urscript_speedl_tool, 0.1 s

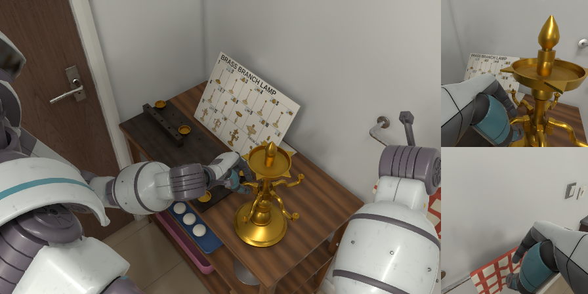R 465 674 540, 9 81 58, 99 0 -16, 11, tips 21 36 153, 23 81 155, 8 54 92. L 79 908 686, 55 84 4, -16 15 -98, 9, tips 22 -37 154, 23 -79 155, 9 -54 89. Base. Camera 1117, 0 74 67, 100 0 0

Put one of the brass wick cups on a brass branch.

speedl(in_tool([0.000, 0.000, 0.000, 0.00, 0.00, 0.00]), a=5) # right
rq_move(232) # right
set_thumb([0.000, 0.000, 0.000]) # right
set_index([0.000, 0.000, 0.000]) # right
set_middle([0.000, 0.000, 0.000]) # right
speedl(in_tool([0.011, -0.004, -0.053, 0.00, 0.00, 0.00]), a=5) # left
rq_move(233) # left
set_thumb([-0.011, 0.016, 0.000]) # left
set_index([0.000, -0.016, 0.000]) # left
set_middle([0.000, 0.000, 0.000]) # left
set_base([0.000, 0.000, 0.00])
